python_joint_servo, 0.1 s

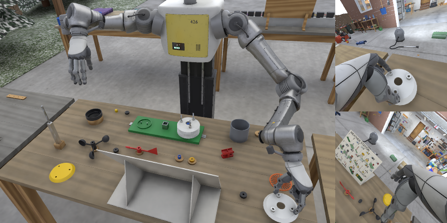R joints 53 82 -30 133 76 -78 49, 566 -300 413, 0 0 -100, 97 26 0, 104, tips 9 -10 133, 25 112 135, 6 113 135, -11 113 131. L joints 20 49 -24 86 23 -59 81, 695 508 60, 23 -24 -94, -67 -74 2, 49, tips 11 -6 134, 17 -94 136, 7 -48 69, -11 -46 61. Torso joints 792. Base. Camera 1284 325 847, -75 -30 -59, -32 94 -7
right.servo_j([0.918, 1.433, -0.527, 2.313, 1.334, -1.363, 0.851])
right.gripper.move(0.104)
right.move_thumb(0.009, -0.010, 0.133)
right.move_index(0.025, 0.112, 0.135)
right.move_middle(0.006, 0.113, 0.135)
right.move_ring(-0.011, 0.113, 0.131)
left.servo_j([0.355, 0.858, -0.420, 1.496, 0.402, -1.031, 1.417])
left.gripper.move(0.049)
left.move_thumb(0.011, -0.006, 0.134)
left.move_index(0.017, -0.094, 0.136)
left.move_middle(0.007, -0.048, 0.069)
left.move_ring(-0.011, -0.046, 0.061)
torso.move(0.792)
base.move(0.000, 0.000, 0.000)

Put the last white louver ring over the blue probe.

right.move_middle(0.007, 0.113, 0.135)
left.servo_j([0.316, 0.923, -0.425, 1.609, 0.513, -0.983, 1.296])
left.gripper.move(0.034)
left.move_thumb(0.011, -0.014, 0.134)
left.move_index(0.016, -0.085, 0.136)
left.move_ring(-0.011, -0.045, 0.062)
